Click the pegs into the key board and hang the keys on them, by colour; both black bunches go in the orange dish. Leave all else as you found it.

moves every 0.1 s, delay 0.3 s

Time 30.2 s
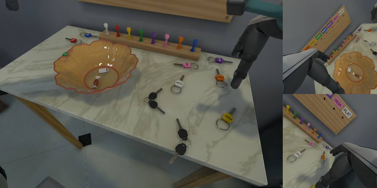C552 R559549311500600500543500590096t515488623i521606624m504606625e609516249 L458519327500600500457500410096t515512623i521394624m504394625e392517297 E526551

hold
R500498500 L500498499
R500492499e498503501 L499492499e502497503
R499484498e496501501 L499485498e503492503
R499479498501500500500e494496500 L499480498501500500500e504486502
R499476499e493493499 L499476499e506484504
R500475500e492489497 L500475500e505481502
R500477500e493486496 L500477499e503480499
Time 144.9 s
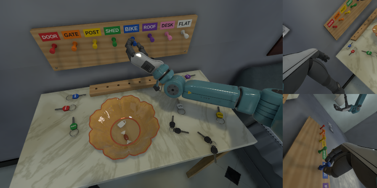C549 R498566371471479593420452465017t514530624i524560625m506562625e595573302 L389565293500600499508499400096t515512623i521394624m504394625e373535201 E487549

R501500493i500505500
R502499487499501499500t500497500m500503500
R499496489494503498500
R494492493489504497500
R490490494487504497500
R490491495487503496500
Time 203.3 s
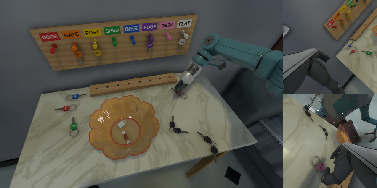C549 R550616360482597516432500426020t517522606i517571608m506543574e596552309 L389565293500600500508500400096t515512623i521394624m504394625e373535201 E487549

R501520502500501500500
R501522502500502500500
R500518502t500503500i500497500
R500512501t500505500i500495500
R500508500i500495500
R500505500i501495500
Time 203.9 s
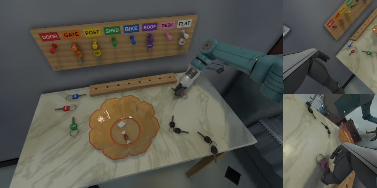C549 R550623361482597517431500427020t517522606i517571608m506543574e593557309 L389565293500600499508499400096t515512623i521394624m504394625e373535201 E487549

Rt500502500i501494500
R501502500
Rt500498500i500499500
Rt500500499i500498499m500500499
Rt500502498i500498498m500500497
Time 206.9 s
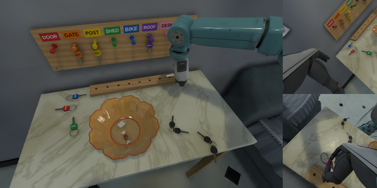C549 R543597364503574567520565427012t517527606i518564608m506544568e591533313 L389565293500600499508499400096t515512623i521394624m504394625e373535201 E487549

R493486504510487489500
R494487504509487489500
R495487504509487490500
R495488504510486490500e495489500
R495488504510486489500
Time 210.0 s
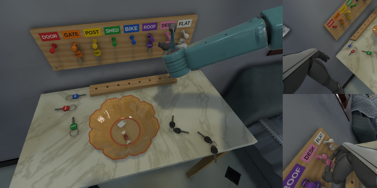C549 R530572384453524585587528540012t517527606i518564608m506544568e586521312 L389565293500600499508500400096t515512623i521394624m504394625e373535201 E487549

R500505503t500501500i500499500
Rt500499500i500501500
R500501500t500498500i500502500
Rt500497500i500502500
Rt500497500i500503500
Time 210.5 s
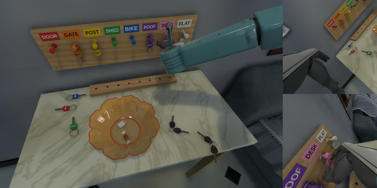C549 R529574388453524585587528540012t517527606i518564608m506544568e584522313 L389565293500600499508499400096t515512623i521394624m504394625e373535201 E487549

Rt499496500i499506500m500500502
Rt499498500m500499504
Rt500499500m500499505
hold
Rm500500503
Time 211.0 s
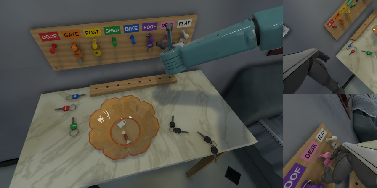C549 R529574388453524585587528540018t517523606i517568608m506544568e584523313 L389565293500600499508500400096t515512623i521394624m504394625e373535201 E487549

hold
hold
hold
hold
hold
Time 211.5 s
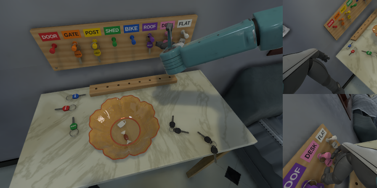C549 R529574388453524585587528540020t517522606i517572608m506543574e584523313 L389565293500600499508500400096t515512623i521394624m504394625e373535201 E487549

hold
hold
hold
hold
hold
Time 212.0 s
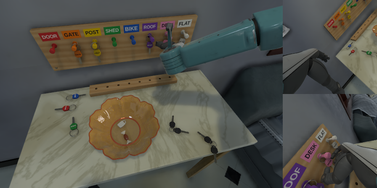C549 R529574388453524585587528540020t517522606i517572608m506543574e584523313 L389565293500600499508500400096t515512623i521394624m504394625e373535201 E487549

Li498500500m500512501
Li496500500m500543488
Li495500500m501559464
Li496500500m502546454
Lm502522464
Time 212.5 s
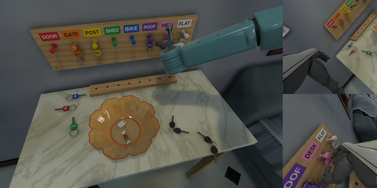C549 R529574388453524585587528540020t517522606i517572608m506543574e584523313 L389565293500600499508500400096t515512623i520394624m504400626e373535201 E487549

hold
Lm500502493
Lm500501495
R501500497 L503504504t500495501i500510501m500500496
R503500490 L510512513500500501500t500490501i500515501
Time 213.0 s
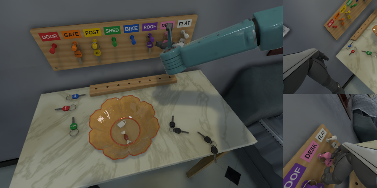C549 R529574388453524585587528540020t517522606i517572608m506543574e584523313 L389565293500600499508500400072t515512623i516395624m506456579e373535201 E487549

R504500486500502502500 L517521522500500502500t500489501i500516497
R502501488500507506500 L522528528500499504500t500489500i500513489
R501501490500511510500 L524531531500498505500t500489495i500513483
R501501490499514512500 L525533532500498505500t500488487i501510486
R502500490499515513500 L525532532500498505500t500488483i501510492
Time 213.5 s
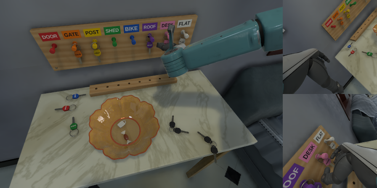C549 R530574384455523586588530538020t517522606i517572608m506543574e585523313 L393571300498600499508499400053t515502624i516412623m506456574e372539211 E487549

R503500490500515513500 L525533531500498505500t500491486i500503498
R504500490500515513500 L524534531500498505500t500491493i500504500
R504500490499515513500 L524535531500499505500t500498500i500502500m500500499
R505499490499515513500e496500501 L523535530500499505500t500500499m500500501
R506499490500515512500e496501501 L523536529500498505500t501496499m500500501
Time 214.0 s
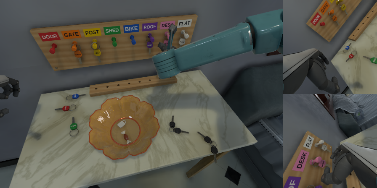C549 R532574380472516595586548518020t517522606i517572608m506543574e583525314 L405587315490599498512499401029t516486609i516426607m506456574e375549230 E487549

R506499490500515512500 L521536526499498505500t500498498i500502499m500500499
R507500489499515513500 L518535522500498506500i500501500m500500499
R507498489499515513500 L513530516500499505500t500501500
R508498490500514513500 L507521508500499503500t500499500i500502500m500500499
R508498490500515513500 L502511503t501497500i500499500m500500501
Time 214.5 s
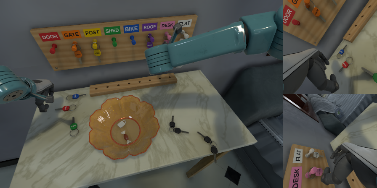C549 R536574374498514599572569492020t517522606i517572608m506543574e580528315 L417608332480598496515499401022t516480606i517429607m506456574e388563252 E487549

R509498490500515513500 L501504501501500501500t500499500i500501500m500501500
R509498490499515513500 L500501500t501498500i500499500m500500501
R510498490499515513500e505495498 Lt500499500
R510498490500515513500e506489497 Li500499500
R510497490500515513500e507486496
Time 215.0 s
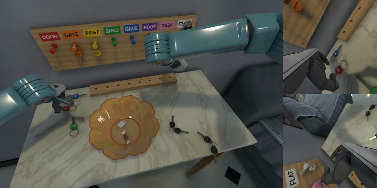C549 R541573369519516597552582476020t517522606i517572608m506543574e582529315 L420616336476597496517500401021t516478606i517429607m506457574e391566255 E487549

R511497490499515513500e508489496
R511497490499515512500e510494496
R511497490499514513500
R512496491500514513500
R513497491500515513500
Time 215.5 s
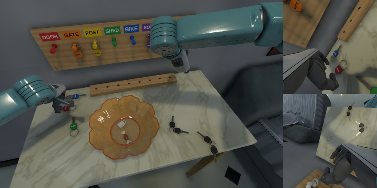C549 R548572362542526587519591464020t517522606i517572608m506543574e587525313 L420616335475597496516500401020t517477606i517429607m506456574e391567255 E487549

R512497491499515513500
R510498493499512510500
R505499497500506505500
R501500499500502501500
R500500500
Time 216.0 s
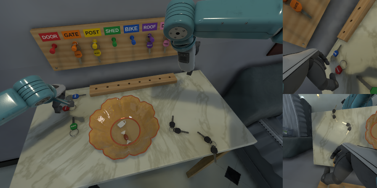C549 R554571357555537575490592462020t517522606i517572608m506543574e593525311 L420616335476597496516500401020t517477606i517429607m506456574e391567255 E487549

hold
hold
R505499497500506506500
R510497493500512511500
R513496491499515513500
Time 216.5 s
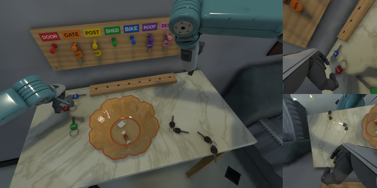C549 R556571356557540572484591462020t517522606i517572608m506543574e595525310 L420616335475597496516500401020t517477606i517429607m506456574e391567255 E487549

R513497491499515513500
R513497492499515513500
R513496492500515513500
R513496493500515513500
R513497493499515513500
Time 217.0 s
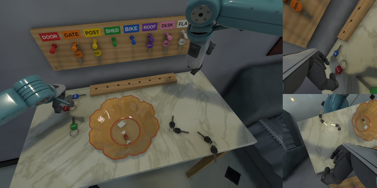C549 R562570352563554556455584469020t517522606i517572608m506543574e604527306 L420616335476597496516500401020t517477606i517429607m506456574e391567255 E487549

R513497493499515513500
R513497493499515512500e518499485
R513497493500515512500
R512497494500515513500
R512497494500514513500
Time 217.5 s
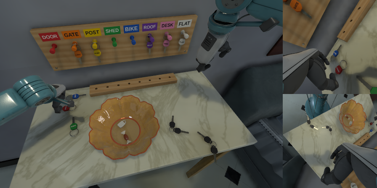C549 R569568347561570537430570484020t517522606i517572608m506543574e614528298 L420616335476597496516500401020t517477606i517429607m506456574e391567255 E487549

R512497494499514513500
R512497495499515513500
R511497495499515513500
R511498495500515513500
R511498495500515513500
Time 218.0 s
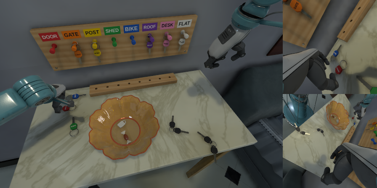C549 R575567343552582523415553503020t517522606i517572608m506543574e621529291 L420616335476597496516500401020t517477606i517429607m506456574e391566255 E487549

R510498496499515513500
R509498496499514513500
R509498496500514513500
R508499496500515513500
R507499497499515513500
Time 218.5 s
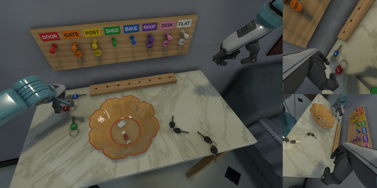C549 R580566340533594508409529530020t517522606i517572608m506543574e630533280 L420616335476597496516500401020t517477606i517429607m506456574e391566255 E487549

R507499498499515512500
R506499498500515513500
R505499498500514512500
R504499499499511510500
R503500499499507507500
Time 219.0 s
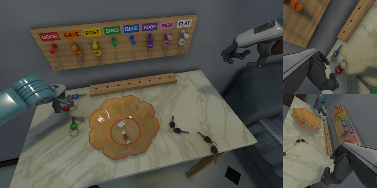C549 R583566338511599501416508554020t517522606i517572608m506543574e636535269 L420616335476597496516500401020t517477606i517429607m506456574e391566255 E487549

R502500500500504504500
hold
hold
hold
L500510501
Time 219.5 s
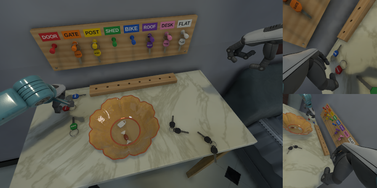C549 R584566338499600500423500564020t517522606i517572608m506543574e637536264 L420616335475597496516500401020t517477606i517429607m506456574e391566255 E487549

L499520501
L499523501e503505500
L499520500
L500514501500500500500
L500511500
hold
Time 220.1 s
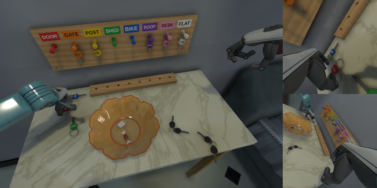C549 R584566338500600500423500564020t517522606i517572608m506543574e637536264 L420622336475597496517500401020t517477606i517429607m506456574e392569255 E487549

hold
R500501500 L500501499t500498500i500502501
L500500499t501495500i501504501
hold
Li500504500
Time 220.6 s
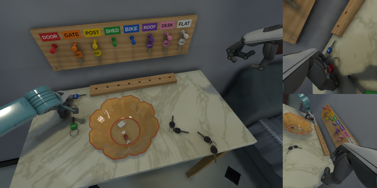C549 R584566338500600500423500564020t517522606i517572608m506543574e637536265 L420626336476597496517500401020t517477606i517429607m506456574e393570255 E487549

L500501500t500498500i500505500
hold
Lt500503500i500500501
Lt500500499i500501499m500500498
Lt500499499m500500497
